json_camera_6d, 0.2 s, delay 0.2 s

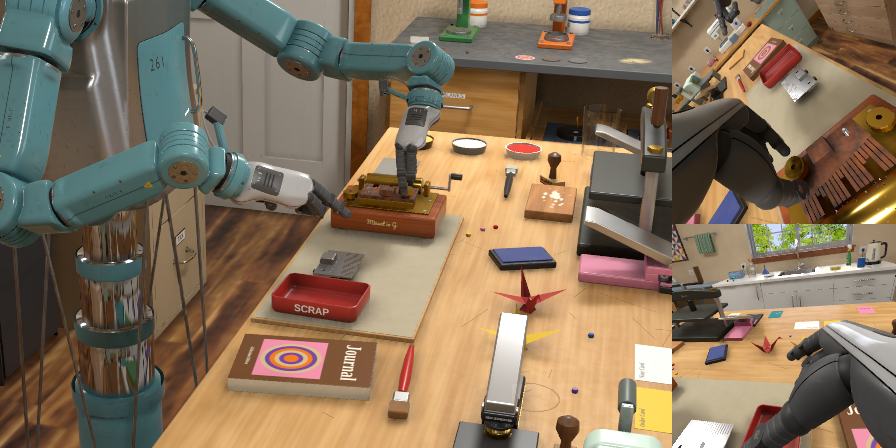R -41 -22 1625, 32 37 87, 92 11 -38, 72, tips 15 -12 123, 16 106 124, 6 44 75. L 126 -71 1991, -3 93 36, 24 -35 91, 21, tips 15 -22 125, 15 -71 125, 7 -43 74. Base. Camera 755, 2 -93 -36
{"right": {"position": [-0.041, -0.022, 1.625], "rotation": [0.236, -0.924, 0.300, 0.918, 0.111, -0.381], "gripper": 0.072, "thumb": [0.015, -0.012, 0.123], "index": [0.016, 0.106, 0.124], "middle": [0.006, 0.044, 0.075]}, "left": {"position": [0.126, -0.071, 1.991], "rotation": [-0.971, -0.109, 0.211, 0.236, -0.346, 0.908], "gripper": 0.021, "thumb": [0.015, -0.022, 0.125], "index": [0.015, -0.071, 0.125], "middle": [0.007, -0.043, 0.074]}, "base": [0.000, 0.000, 0.000]}

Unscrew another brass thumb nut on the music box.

{"right": {"position": [-0.041, -0.022, 1.625], "rotation": [0.236, -0.924, 0.300, 0.918, 0.111, -0.381], "gripper": 0.072, "thumb": [0.015, -0.012, 0.123], "index": [0.016, 0.106, 0.124], "middle": [0.006, 0.043, 0.075]}, "left": {"position": [0.126, -0.066, 1.993], "rotation": [-0.971, -0.107, 0.215, 0.239, -0.348, 0.906], "gripper": 0.015, "thumb": [0.015, -0.026, 0.124], "index": [0.015, -0.066, 0.125], "middle": [0.007, -0.043, 0.074]}, "base": [0.000, 0.000, 0.000]}
